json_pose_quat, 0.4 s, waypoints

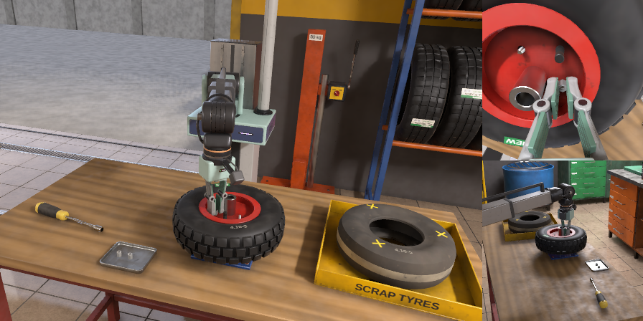R 849 210 124, 0 0 -100, 72 -69 0, 9. Base. Camera 1614 427 586, -90 -19 -39, -23 97 5
{"arm": {"position": [0.849, 0.210, 0.124], "rotation": [0.000, 0.919, 0.394, 0.001], "gripper": 0.009}, "base": [0.000, 0.000, 0.000]}

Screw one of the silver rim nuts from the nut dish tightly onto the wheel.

{"arm": {"rotation": [0.000, 0.991, -0.133, 0.000], "gripper": 0.000}}
